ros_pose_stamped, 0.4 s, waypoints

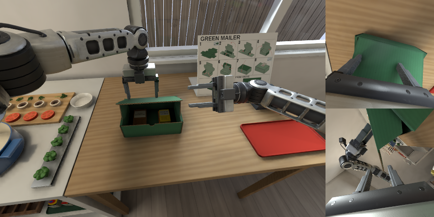R 422 -140 205, 3 100 -2, -63 0 -78, 45. L 536 22 133, -9 1 -100, -2 -100 -1, 100. Base. Head -7 46. Camera 120 -10 476, 69 -8 -72, -12 -99 0
right_pose: {position: {x: 0.4220, y: -0.1401, z: 0.2050}, orientation: {x: -0.671, y: 0.248, z: 0.223, w: 0.662}}
right_gripper: {position: 0.0449}
left_pose: {position: {x: 0.5356, y: 0.0224, z: 0.1329}, orientation: {x: -0.999, y: 0.012, z: 0.044, w: 0.004}}
left_gripper: {position: 0.1001}
base: {forward: 0.0000, left: 0.0000, turn_left: 0.000}
head: {pan: -0.119, tilt: 0.801}

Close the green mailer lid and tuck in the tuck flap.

right_pose: {position: {x: 0.4214, y: -0.1394, z: 0.2060}, orientation: {x: -0.667, y: 0.249, z: 0.228, w: 0.665}}
left_pose: {position: {x: 0.5352, y: 0.0226, z: 0.1312}, orientation: {x: -0.999, y: 0.010, z: 0.043, w: 0.001}}
left_gripper: {position: 0.1000}
